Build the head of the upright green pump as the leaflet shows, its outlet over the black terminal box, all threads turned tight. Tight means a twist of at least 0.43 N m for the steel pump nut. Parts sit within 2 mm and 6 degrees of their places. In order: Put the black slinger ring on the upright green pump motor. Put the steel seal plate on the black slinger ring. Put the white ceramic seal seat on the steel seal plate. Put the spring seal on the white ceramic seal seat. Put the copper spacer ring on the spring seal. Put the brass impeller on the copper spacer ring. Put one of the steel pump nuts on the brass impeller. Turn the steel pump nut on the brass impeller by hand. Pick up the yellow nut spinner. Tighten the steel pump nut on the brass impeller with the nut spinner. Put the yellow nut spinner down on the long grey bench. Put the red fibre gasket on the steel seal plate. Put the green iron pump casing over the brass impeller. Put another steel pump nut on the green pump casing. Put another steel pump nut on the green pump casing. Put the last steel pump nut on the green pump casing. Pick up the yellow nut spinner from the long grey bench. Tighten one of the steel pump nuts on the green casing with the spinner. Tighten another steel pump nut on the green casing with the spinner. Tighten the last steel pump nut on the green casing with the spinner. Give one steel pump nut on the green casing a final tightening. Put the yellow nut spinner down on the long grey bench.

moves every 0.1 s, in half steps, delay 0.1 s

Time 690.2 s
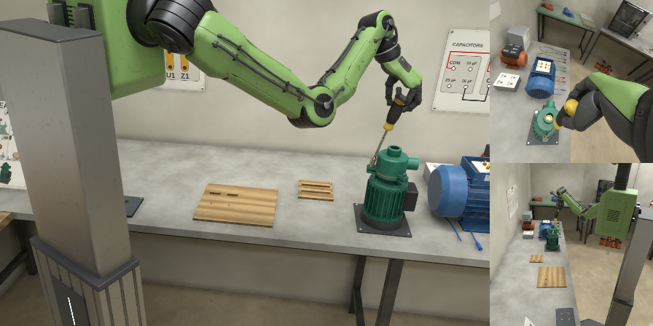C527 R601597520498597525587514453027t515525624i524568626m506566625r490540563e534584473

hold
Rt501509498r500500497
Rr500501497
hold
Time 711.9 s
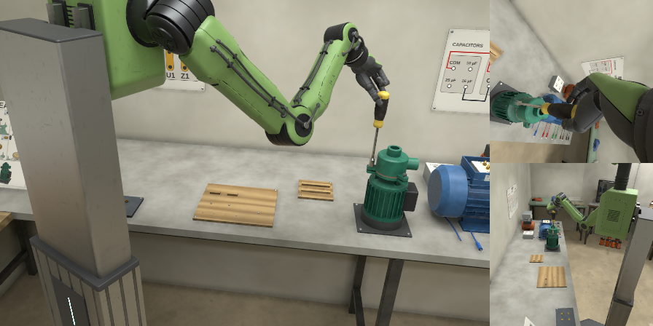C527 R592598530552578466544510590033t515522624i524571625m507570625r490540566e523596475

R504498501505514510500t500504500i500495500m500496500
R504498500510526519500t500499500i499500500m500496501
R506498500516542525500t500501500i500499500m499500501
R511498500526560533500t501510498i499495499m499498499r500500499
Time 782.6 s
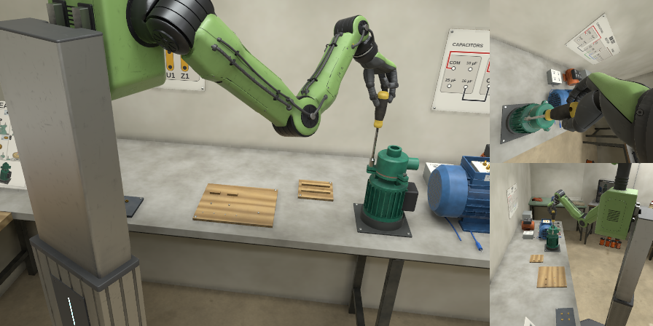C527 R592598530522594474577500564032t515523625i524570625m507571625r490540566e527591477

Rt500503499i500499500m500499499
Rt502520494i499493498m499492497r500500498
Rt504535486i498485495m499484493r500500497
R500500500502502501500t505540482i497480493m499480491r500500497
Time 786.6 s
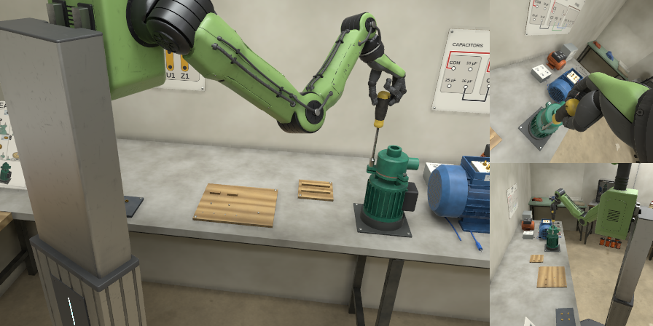C527 R593598529499600499599501515028t514526624i527570626m506568624r489543556e530588477

R494500510457426490500t500497500i498502500m500504501r501498506
R493502508457424484500m500500501r501497507
R490504505458424475500i498499500r500498506
R489504502462426470500r500499504
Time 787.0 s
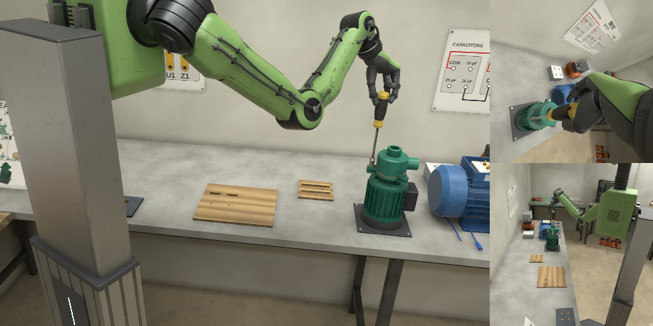C527 R593597530514595472580506560036t514522624i525573625m506573625r490541561e529588480

R489504502469436469500r500500503
R491504501477450470500
R494502500486472482500
hold
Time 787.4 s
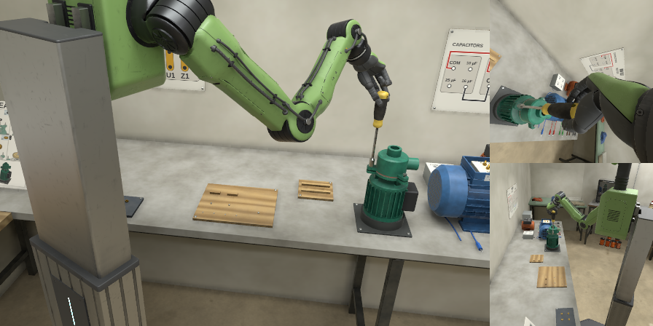C527 R592598530548580466547509588035t514522624i524572625m506571626r490540566e524595476

hold
hold
R499500502502502501500t501504501i500495500m500495500
R499500502501504503500
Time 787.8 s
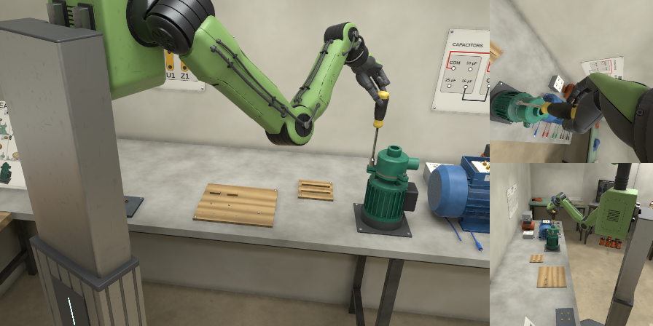C527 R592598530552578466543510589035t514522624i524572625m506571626r490540566e523595475

R502500501502508505500t501504500i500495500m500494500
R504500501505514510500t500500499i500501500m500494500
R506500500510528519500t501509498i500496499m500497498r500500499
R508498501515540527500t502518496i499493498m500495497r500500497
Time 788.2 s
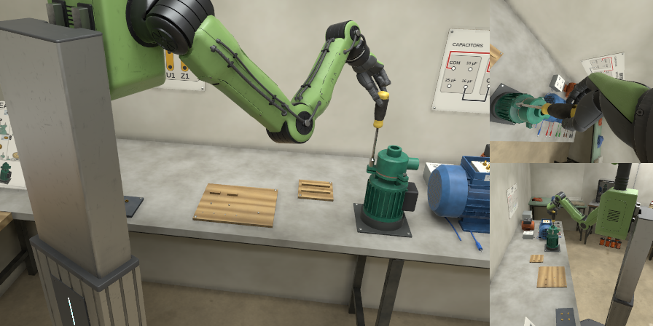C527 R592598530547581465548510587030t515522625i524568626m506566626r490540566e524594476

R509498499523556530500
R510498497529566530500m500494498r500500497
R508498495527564525500i499493498m500493498r500500497
R506498496523554519500t506518496m500492498
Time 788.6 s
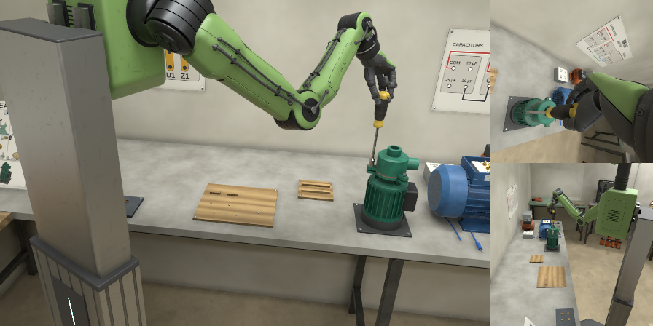C527 R592598530516593467575511566027t512525624i524566625m506567625r490540563e529587482

R504498495514534509500t508521494i499494498m499491497r500500497
R501500496t509522494m499490498
Rt510522494i499494499r500501497
R499500497
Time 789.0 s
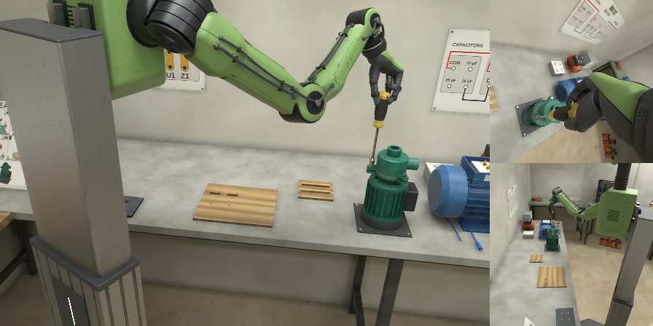C527 R593598530500597475588512546026t510525624i524565624m506567624r490540559e530585483

hold
Rt510522494m499490497r500501499
R500502496
R500502494
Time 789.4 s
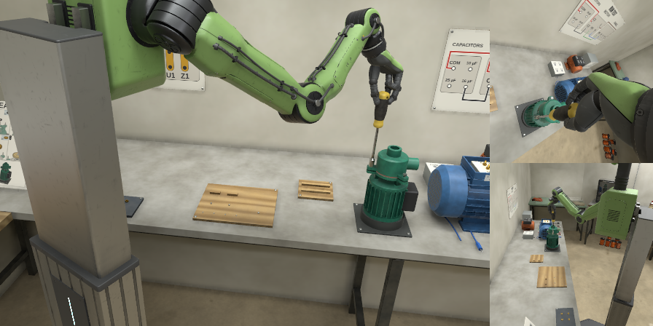C527 R593598530501597475588511547026t511525624i524565625m506567625r490541557e530585483

Rt511522494i498493498r500501499
hold
hold
R499500497499496497500t508515496i499495498m500493498
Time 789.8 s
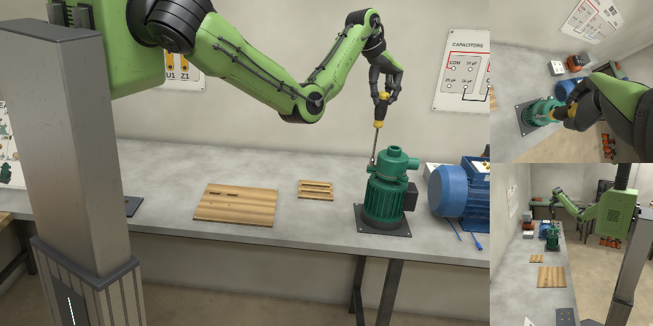C527 R593598530501597475588511546026t512525624i524565625m506567625r490543556e530585483

R499500497497488492500t502504499i500498499m500498499
R499500497497486490500t500499500i500501500m500501500
R497500497497486490500t499498500i500502500m500502500
R496500499498486489500t500497500i500503500m500503500
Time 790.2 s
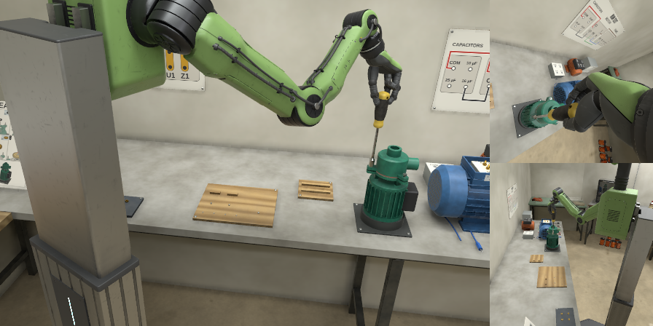C527 R593598530508596474584508553029t512523624i524567625m506568625r490543556e529587481

R498500499498484489500i500503500m500503500
R498500499496484488500t500498500m500502500
R497500501498486489500t501499500r500499503
R496500500498492493500t502500500i500501500r500499505
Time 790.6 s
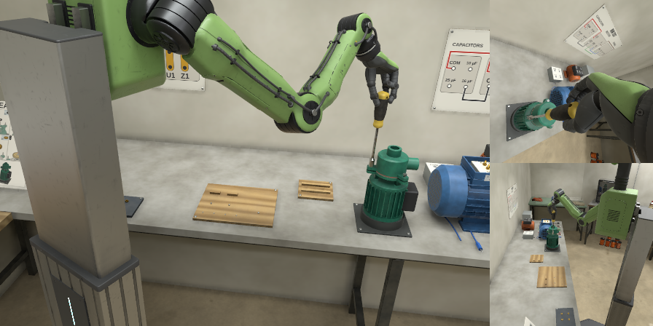C527 R593598530519594473578502562035t512521624i524570625m506571625r490543556e528590478

Rt502501500r500498506
R500500500r500499505
Rt501501500r500499505
hold
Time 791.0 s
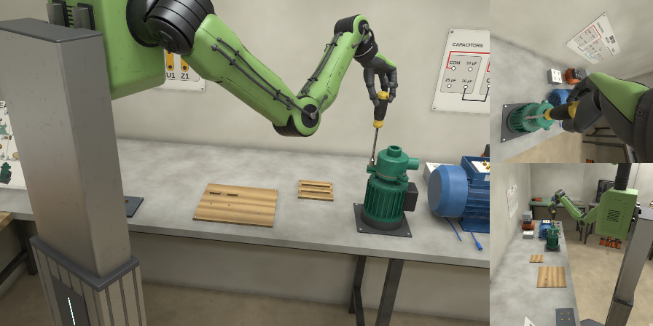C527 R592598530522594473577501564035t514521624i524571625m506571625r490541563e527591477

hold
Rr500500501
R499498502
hold
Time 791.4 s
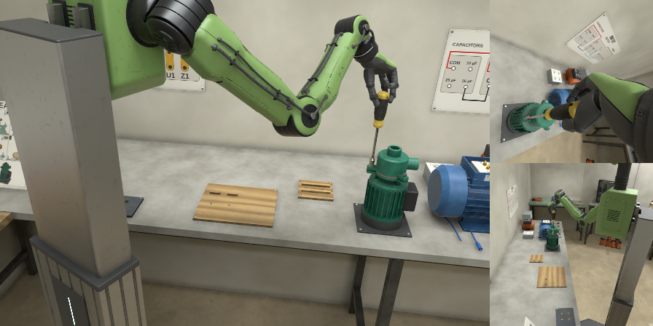C527 R592598530522594473577501564034t514522624i524571625m506571625r490540566e527591477

hold
hold
Rt501505500i500496500m500496500
hold
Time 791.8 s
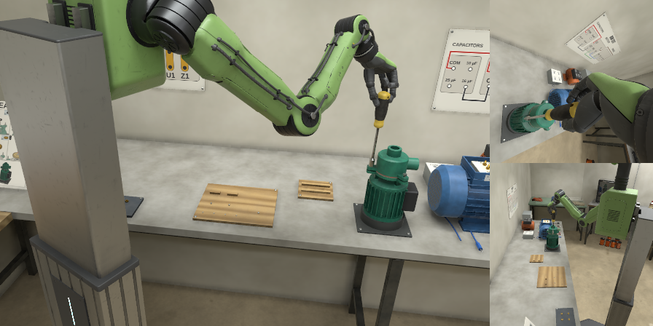C527 R592598530521594473577501564034t514522624i524571625m506571625r490540566e527591478

Rt500505500m500496500
Rt500499500i499501500m500496500
Rt500504499i499499500m500499500
Rt502520494i498491498m500493497r500500498
Rt504533489i498485496m500488495r500500497
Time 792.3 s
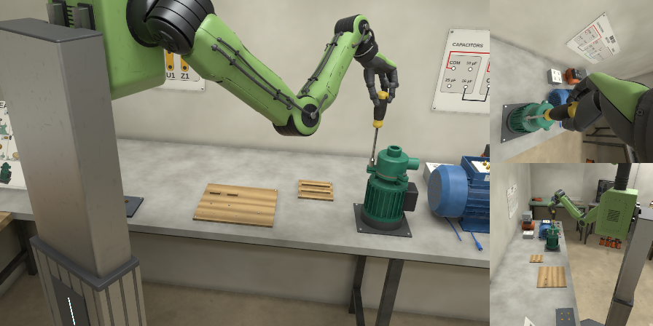C527 R592598530522594473577501564029t515524625i524569625m506567625r490540566e527591478

Rt503530490i498485496m500487495
R500500500502502501500i498484496m500486495r500500497
R500500500506508502500r500500497
R503500499509514505500
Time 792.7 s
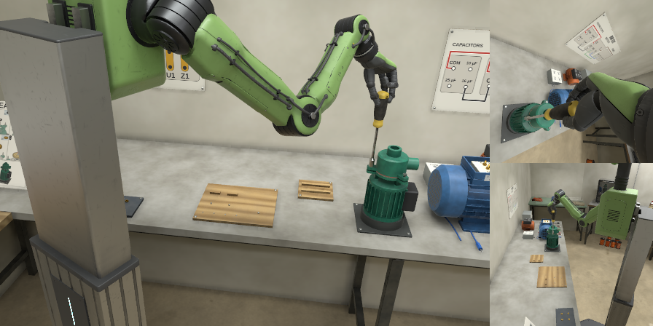C527 R592598530521594474577500564026t515527624i524569625m506567625r490540563e527591478

R503500497512520509500i498485495r500500497
R503502497514526509500
R503502497515528510500
R501502496516528508500t506530489r500501498
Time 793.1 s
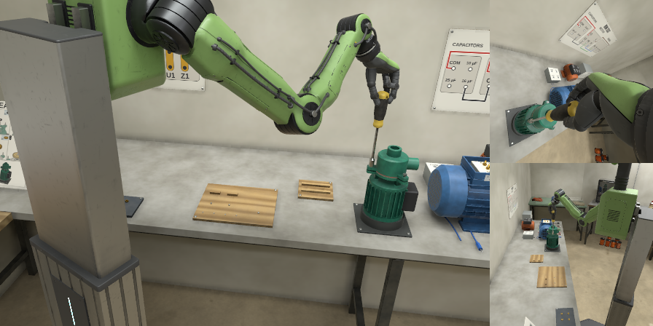C527 R593598530513597479585500552026t513526624i524567625m507567625r490540559e528589478

R501500498516528508500t509534486i498484495m499484493
R501500498517528506500t511538483i498482494m499482492r500501498
R503500497517528506500t512540482i497481494m498481492r500501499
R501500496515528506500m498481492
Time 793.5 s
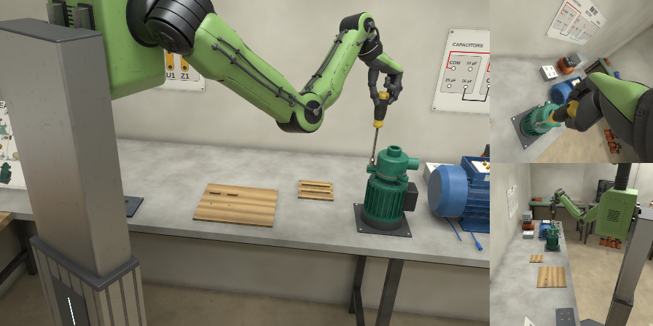C527 R593598530504599488594500534024t510527624i524566625m507566624r490541557e529589478

R501500498514524503500t514539482r500501499
R501500498510518502500t517539482i497482493
hold
R501500498502504501500
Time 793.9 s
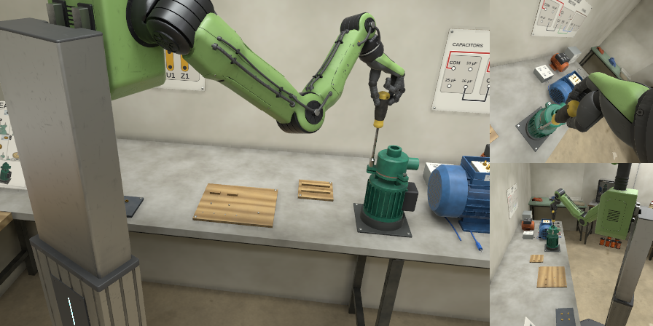C527 R593598530501600497598500519023t507528623i524565625m506567624r490543556e529589477

Rt519539482i497481493
hold
hold
R500500500506508500500t519539481
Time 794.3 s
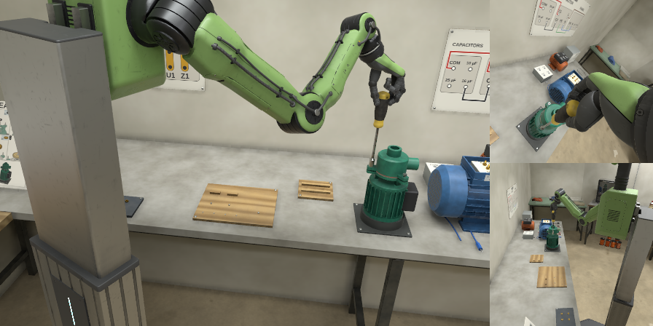C527 R593598529500600498598500518023t509528624i525566625m506566624r490543556e529589477

R501500498510516502500
R499500497513520501500
R499500497513520501500t519539481i495479492
R501500498508514501500
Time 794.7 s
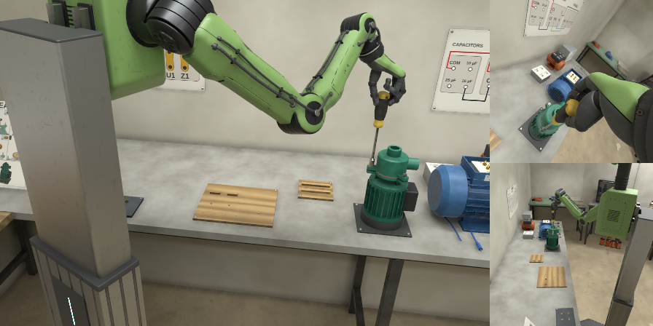C527 R593598529500600503600500510023t510529623i526566625m506566624r490543556e529589476

hold
hold
Rt520539480
hold
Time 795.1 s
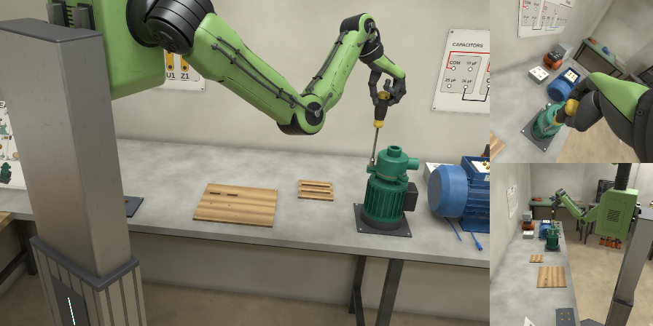C527 R593598529500600506600500504023t510528624i524567625m506566624r490543556e529589476

Rt511521493i498489496m500490496
R500500500498498499500t499500500i500499500m500499500
R499500502494490500500t499499500i500501500m500501500
R499500504485480499500t499498500i500503500m500503500
